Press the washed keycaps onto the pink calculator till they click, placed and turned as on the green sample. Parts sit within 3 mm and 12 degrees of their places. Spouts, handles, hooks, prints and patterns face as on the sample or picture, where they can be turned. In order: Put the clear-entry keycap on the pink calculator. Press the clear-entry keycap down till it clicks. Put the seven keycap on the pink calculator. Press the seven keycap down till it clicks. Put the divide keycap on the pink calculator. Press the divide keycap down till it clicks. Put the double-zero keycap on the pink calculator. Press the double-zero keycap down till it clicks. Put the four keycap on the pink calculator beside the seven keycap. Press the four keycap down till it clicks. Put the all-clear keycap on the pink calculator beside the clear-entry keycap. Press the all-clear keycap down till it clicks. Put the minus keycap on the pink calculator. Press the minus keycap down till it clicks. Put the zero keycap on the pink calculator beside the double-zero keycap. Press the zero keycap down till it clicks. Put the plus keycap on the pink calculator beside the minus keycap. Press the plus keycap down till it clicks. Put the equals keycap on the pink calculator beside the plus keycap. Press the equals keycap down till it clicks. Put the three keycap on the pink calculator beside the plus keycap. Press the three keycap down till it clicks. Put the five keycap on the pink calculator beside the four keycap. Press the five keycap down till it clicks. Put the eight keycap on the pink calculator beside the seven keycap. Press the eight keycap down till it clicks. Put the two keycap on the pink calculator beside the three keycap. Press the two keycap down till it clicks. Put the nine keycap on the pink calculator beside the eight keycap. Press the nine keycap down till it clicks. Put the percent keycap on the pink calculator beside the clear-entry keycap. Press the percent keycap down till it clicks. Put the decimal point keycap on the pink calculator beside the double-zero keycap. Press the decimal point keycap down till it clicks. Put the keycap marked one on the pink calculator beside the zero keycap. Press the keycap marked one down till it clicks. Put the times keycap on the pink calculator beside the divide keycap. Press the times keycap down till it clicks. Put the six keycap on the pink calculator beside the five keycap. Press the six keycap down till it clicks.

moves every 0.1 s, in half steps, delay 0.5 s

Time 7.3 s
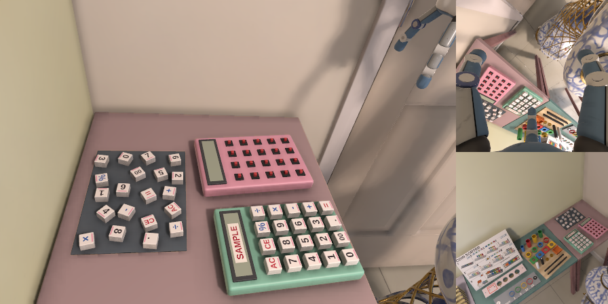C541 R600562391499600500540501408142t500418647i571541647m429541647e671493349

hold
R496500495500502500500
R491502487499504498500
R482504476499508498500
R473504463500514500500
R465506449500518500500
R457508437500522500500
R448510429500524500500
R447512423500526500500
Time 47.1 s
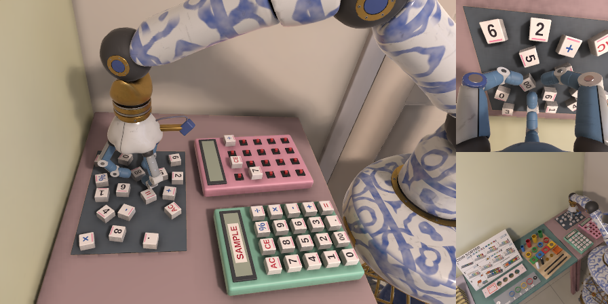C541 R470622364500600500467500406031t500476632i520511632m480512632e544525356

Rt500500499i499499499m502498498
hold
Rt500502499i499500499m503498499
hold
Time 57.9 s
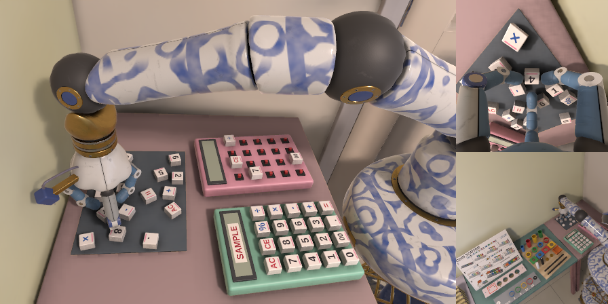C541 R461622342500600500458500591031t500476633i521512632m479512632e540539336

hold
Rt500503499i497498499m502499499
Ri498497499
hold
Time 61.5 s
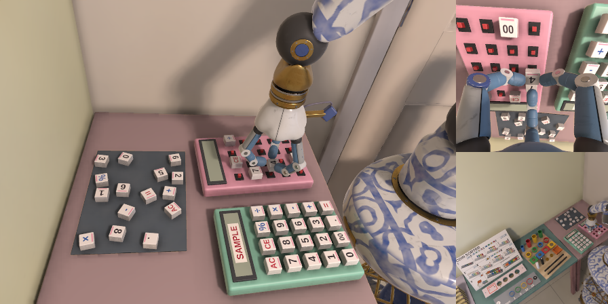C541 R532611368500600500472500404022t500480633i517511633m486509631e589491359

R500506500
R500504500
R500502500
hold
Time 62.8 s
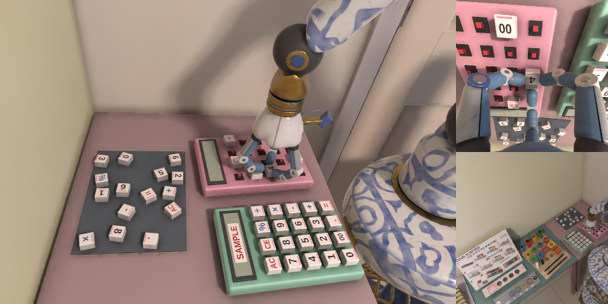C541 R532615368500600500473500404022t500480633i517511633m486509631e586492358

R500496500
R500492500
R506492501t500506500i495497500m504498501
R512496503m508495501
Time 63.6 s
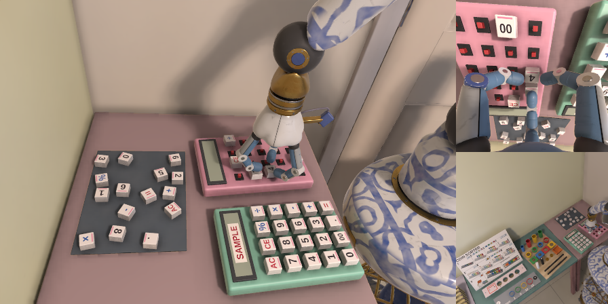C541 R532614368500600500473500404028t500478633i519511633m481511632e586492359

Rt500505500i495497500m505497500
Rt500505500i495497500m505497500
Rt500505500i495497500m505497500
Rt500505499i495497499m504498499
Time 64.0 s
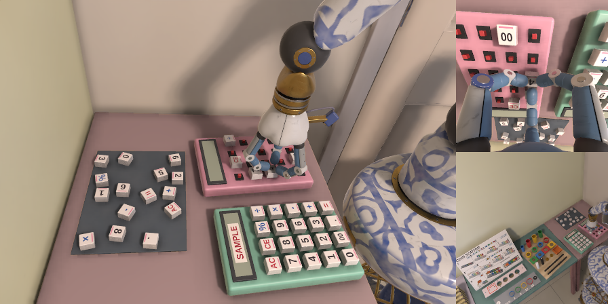C541 R534614368500600500473500404014t500485633i513507633m487507633e588491359

R500502500t500502499i498499498m503499498
R500506500t500503497i495497496m505497496
R500508500t500503498
R501508502i495497497
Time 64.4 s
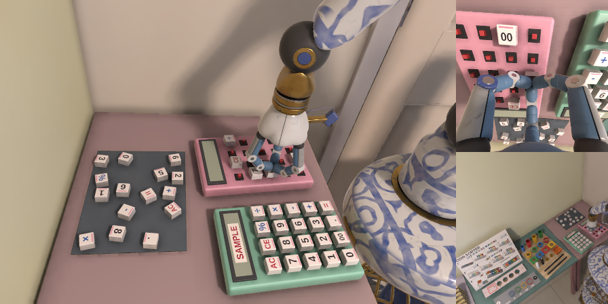C541 R534614368500600500473500404001t500491633i508504633m493504633e588491359

R501512502
R501514502
hold
Rt500505497i492496495m508496495
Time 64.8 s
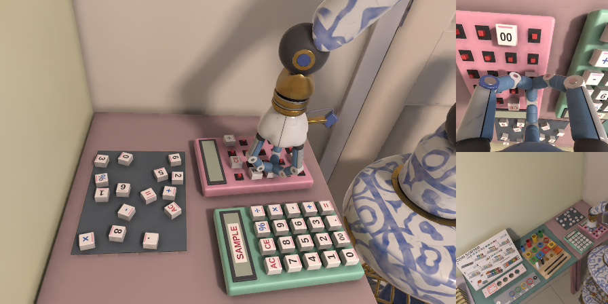C541 R534615368500600500473500404000t500492633i507504633m494503633e587491359

Rt500507496i489494493m511494493
hold
R498508501i489494493m511494493
R493492497
R481478491
R455478476t500501497i495498495m505498495
R430488462t500490501i506504498m494504498
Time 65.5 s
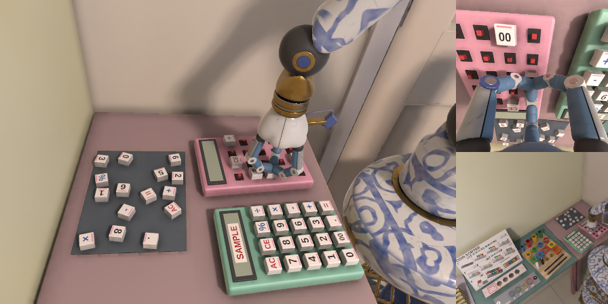C541 R534615368500600500473500404000t500494632i507504632m493503632e587491359

R416496455t500484500i513508499m487509499e446524473
R412500453t500485502i514508501m487509501
R412500450t500491500
R410500451
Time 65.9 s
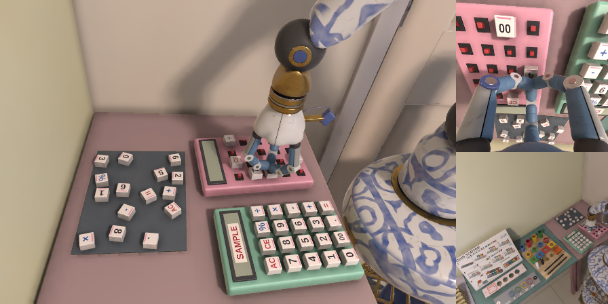C541 R531612366500600500473500404000t500493633i506503633m493503633e588491359

R413502452m498501500
R418508455
R435520465
R455530476
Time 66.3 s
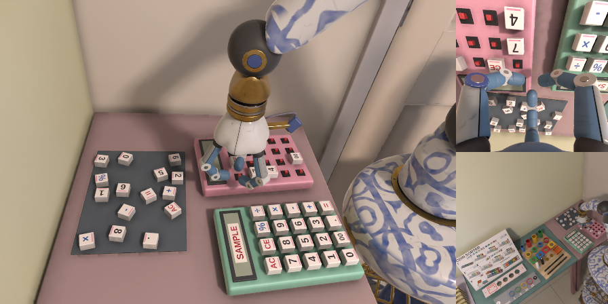C541 R513611356501600501473501404026t500478633i518510632m482510632e577496353

R476530488
R491524494
R497514500
R501504502
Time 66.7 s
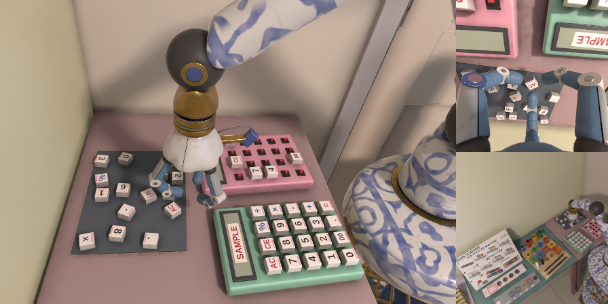C541 R495613346501600500473501404032t500476633i521512633m480512633e564505348

hold
hold
R500506500
R500510500
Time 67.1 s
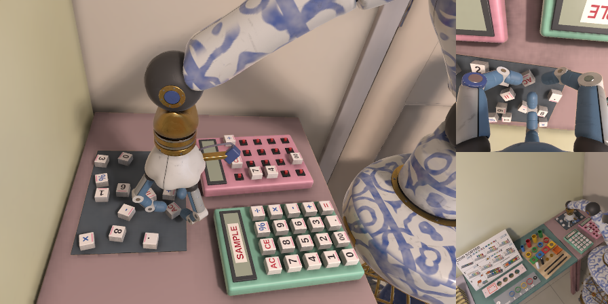C541 R490619343500600500473500404032t500476633i521512633m480512633e557510346

R500512500
R500512500
R500508500
hold
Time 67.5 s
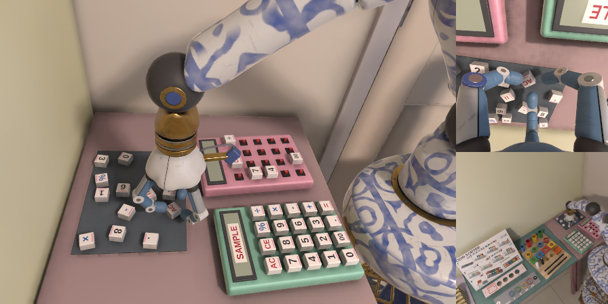C541 R490619343500600500473500404032t500476633i521512633m480512633e557510346

hold
Rt500506500i495497500m504497500
hold
Rt500505500m504497500
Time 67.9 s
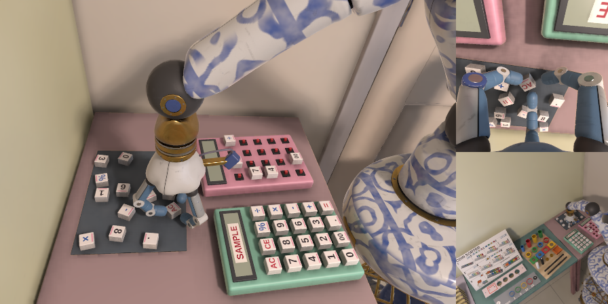C541 R490622343500600500473500404032t500476633i521512633m480512633e556511346

Rt500499500m501500500
Rt500500499i498499499m503498498
Ri499499498
Rt500502499i498499498m503498498
Rm502498499
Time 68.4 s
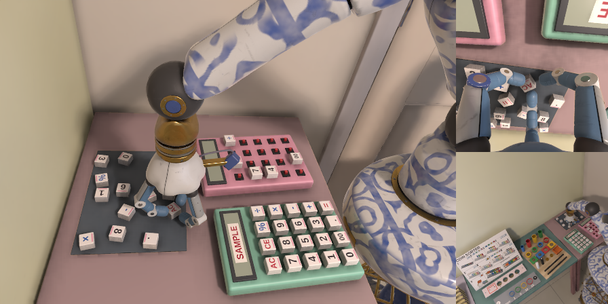C541 R490622343500600500473500404024t500480633i517510633m482511633e556511346

hold
hold
R500496500
R500490500
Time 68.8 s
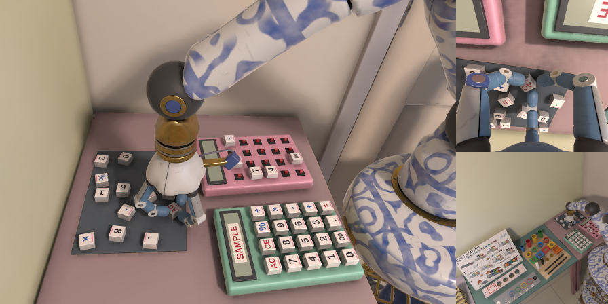C541 R490622343500600500473500404022t500479633i515508632m483510633e556511346

R501474502
R504458502500502500500
R518448512500516500500
R535448524500530500500
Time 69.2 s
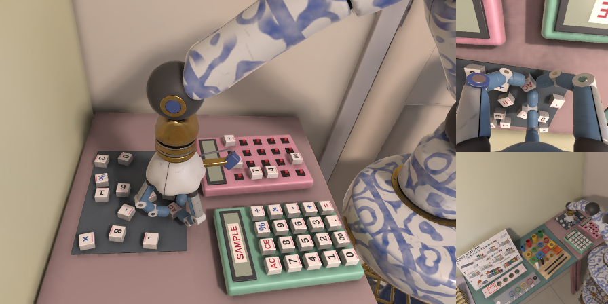C541 R490622343500600500473500404021t500480633i514508631m483511633e556511346

R557466538500534500500
R572488549500536500500
R577498553500536500500
R576500551500536497500
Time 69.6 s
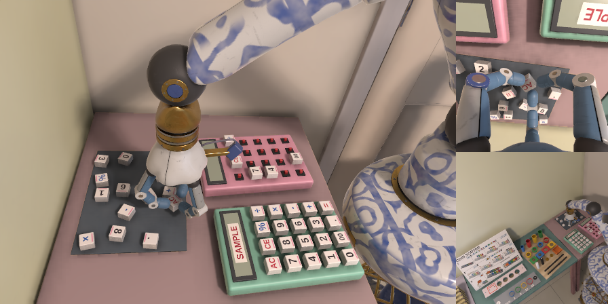C541 R491615343500600500471500404021t500480633i514508631m483511633e559509347

R563502543500536497500e536480506
R549504534500536497500
R534508523502526499500
R522508514502516499500
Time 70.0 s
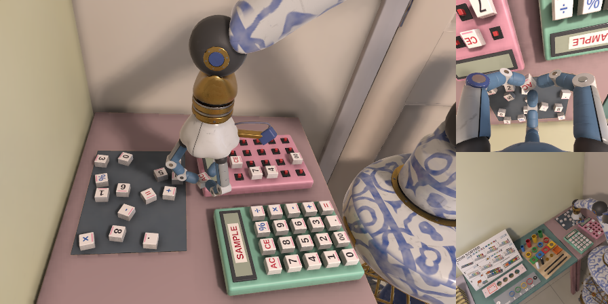C541 R504609353499600500447499415021t500480633i514508631m483511633e569500350

R509506506
R501502502
hold
hold
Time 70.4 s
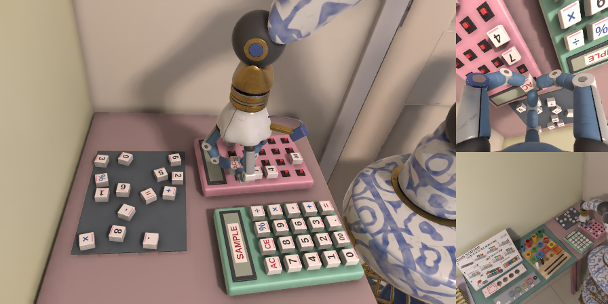C541 R517610361500600500427500432021t500480633i514508631m483511633e578495352

R500508500500506500500
R500518500500510500500
R500518500
R500512500500502500500
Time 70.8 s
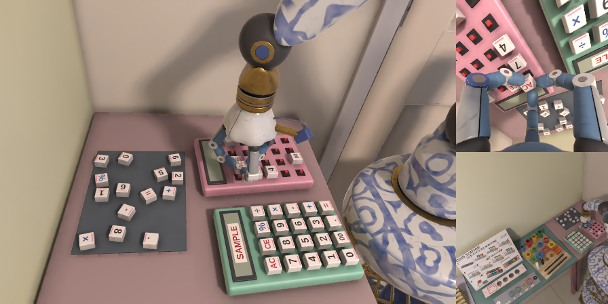C541 R518611363500600500424500436021t500480633i514508631m483511633e579495352

R502506499
R502504499
R500502500
hold
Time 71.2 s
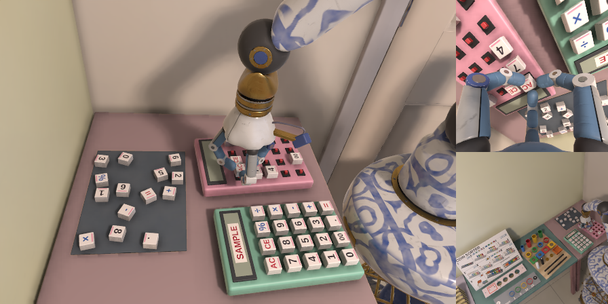C541 R518613363500600500421500439021t500480633i514508631m483511633e578496352

hold
Rm501497499
Rt500501500m500499500
Rt500499500m499500500
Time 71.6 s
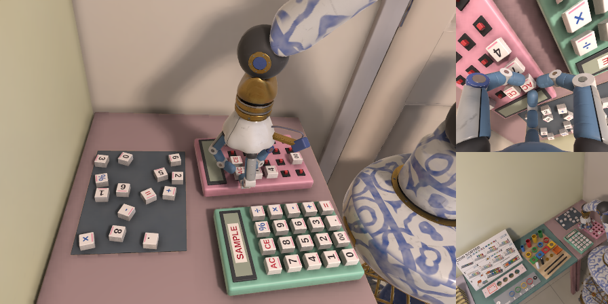C541 R518615363500600500421500439021t500480633i514508631m483511633e577496352

Rt500498500i501501500m499501500
Rt500497500i502501500m498501500
Rt500499500i504502501
Ri504502501
hold
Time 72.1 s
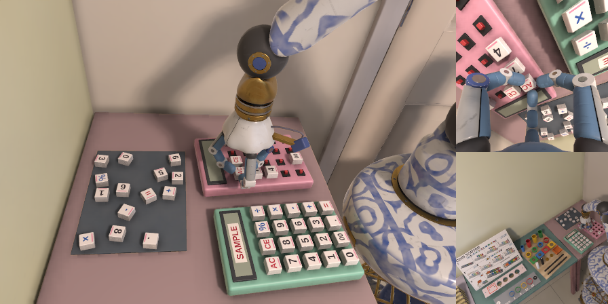C541 R518615363500600500421500439021t500480633i514508631m483511633e576496352

Ri502501501
R500494500
R501492502t500504500i498499501m503498500
R500494510t500506500i496498501m505497500
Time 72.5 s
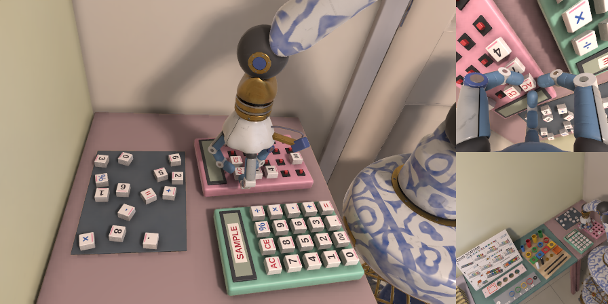C541 R518615363500600500421500439025t500477633i516509631m481511633e577496352

R497500517i496498500
R497500512t500504500i495497500m505497500
Rt500504500i495497500m505497500
R500500500t500504500
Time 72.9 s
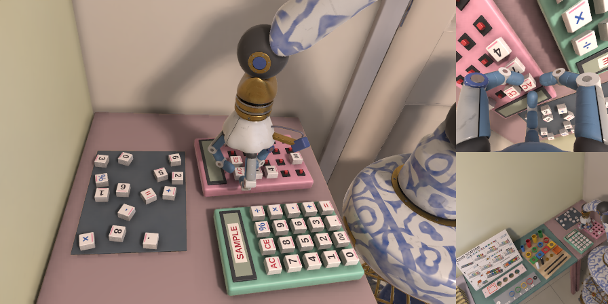C541 R518614363500600500421500439028t500478633i519511632m481512633e577496352

Rt500502499i497498498m503498498
Rt500501499i498499499m502498499
Rt500505500i496497500m505497500
Rt500504500m504497500
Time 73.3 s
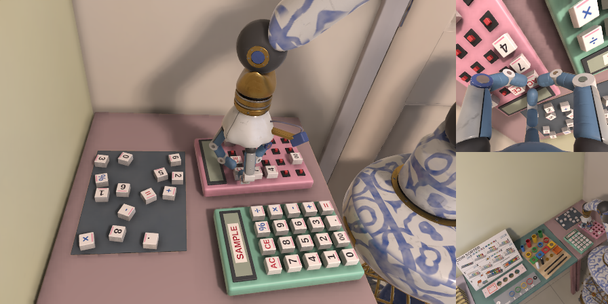C541 R518614365500600500421500439017t500484633i515509633m486509633e577496353

Rt500504500i496498500m504497500
Rt500505500i495498500m504498500
Ri496498500
R500502500t500502498i496498497m504498497
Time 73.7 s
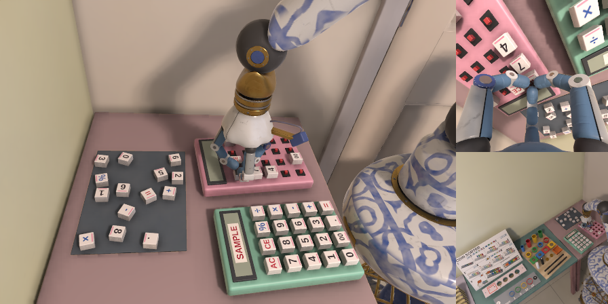C541 R518614365500600500421500439008t500487632i510506632m490506632e577496353

R500506500t500503497i495497496m506497496
R500508500m506496496
R500510500t500504498
R500512500
R503514500
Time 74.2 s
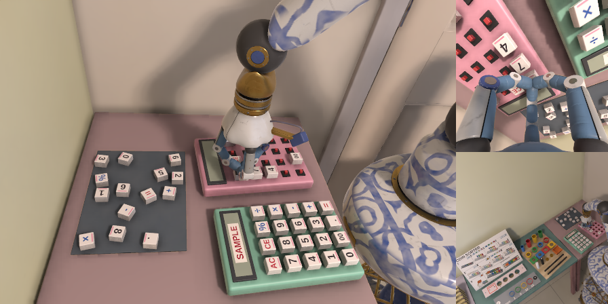C541 R518614365500600500421500439000t500493634i507504634m493504634e577496353

R503514500
Rt500504498i493497496m507497496
Rt500507496i490495494m510495494
Rt500508495i488494492m512494492
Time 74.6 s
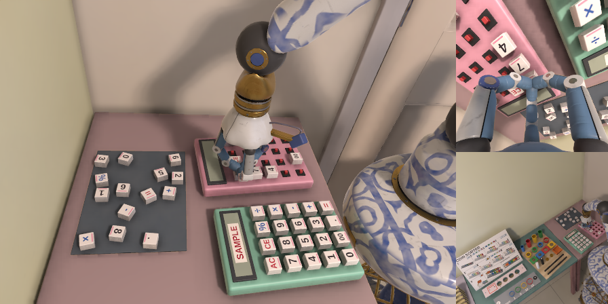C541 R518615365500600500421500439000t500492633i507503633m494503633e576496353

R500510500
R492492496t500507496
R479476491
R445478478500498500500t500501497i494497495m506498495
R417490467500496500500t500491501i505504498m494504498
R402498460500496500500t500484501i513508499m487509499
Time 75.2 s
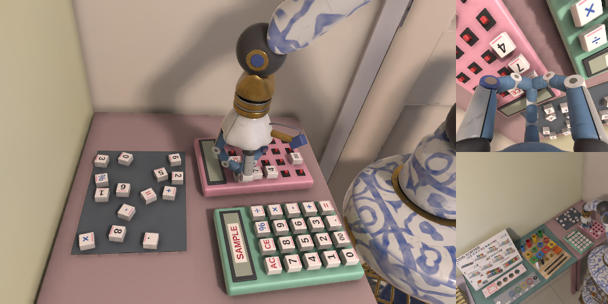C541 R518615365500600500421500439000t500494632i507503633m494503633e576497353

R398500458498496501500t500485502i513508500m486509500
R398500458500496503500t500491500i510506501m490506501
R398500458501496502500t500497499
R401502458500494503500t500499499
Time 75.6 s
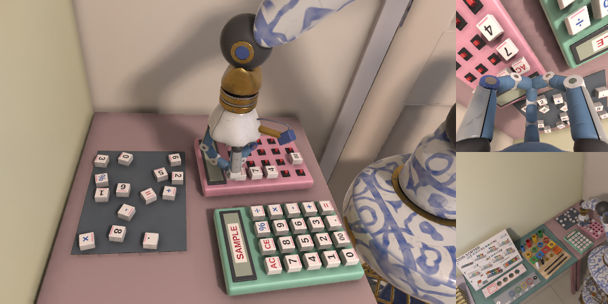C541 R509612361500600500421500438000t500492632i507503633m494503633e574498351

R405506460e438572483
R422518470498496501500
R444530477500494503500
R469530488500496503500
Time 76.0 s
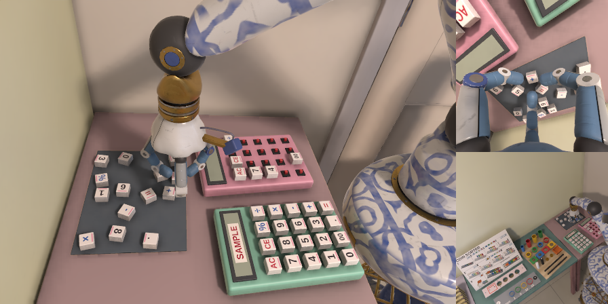C541 R487611352501600500423501436029t500477633i519511632m481511632e560508347

R488524497
R496514501
hold
hold
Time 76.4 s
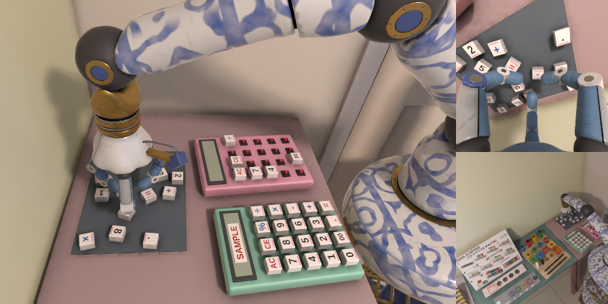C541 R469614344501600500426501433031t500476633i520512632m480512633e546523343

hold
R501506502
R501514502
R500516500
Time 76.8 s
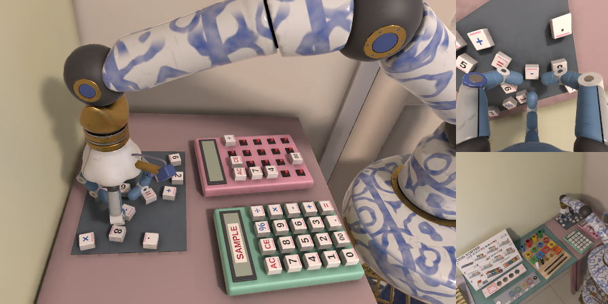C541 R466619343500600500426500432031t500476633i520512632m480512633e543529343

R500512500
R500506500
R502504499
Rt500504500i498499500m502499500
R500500500t500506500i496497500m504497500
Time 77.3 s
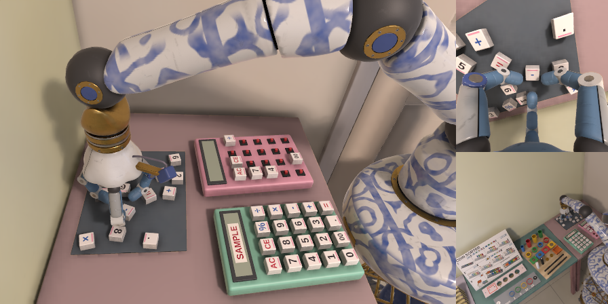C541 R466620343500600500426500432031t500476633i520512632m480512633e543529343

hold
Rt500504500i496497500m504497500
Rt500500499i498499499m501500499
Rt500500498i497498498m501500499
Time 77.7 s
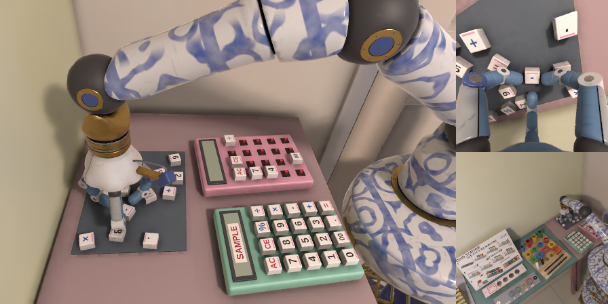C541 R466622343500600500426500432031t500476633i520512632m480512633e542530343

hold
Rt500503499i497497498m502499499
hold
hold
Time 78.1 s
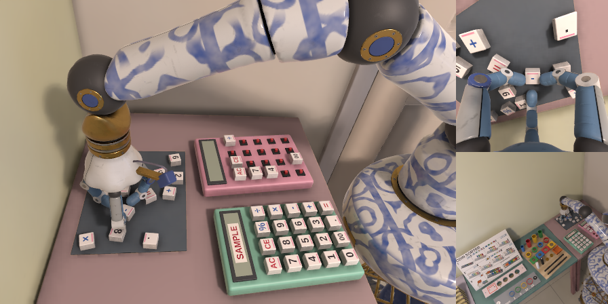C541 R466622343500600500426500432023t500481633i518511633m483509633e542530343

hold
R500496500
R500490500
R500474500
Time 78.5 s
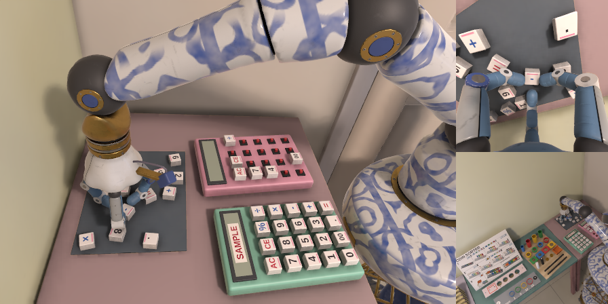C541 R466622343500600500426500432023t500480632i517511633m485509632e542530343

R504456502500498500500
R517446513500492500500
R534446527500486500500
R553464543500484500500
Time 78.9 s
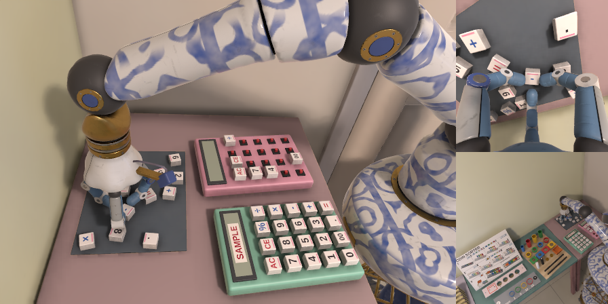C541 R466622343500600500426500432021t500480633i517511633m486508631e542530343

R570484556499484498500
R576496561499484498500
R577500563502482499500
R577500563502482499500
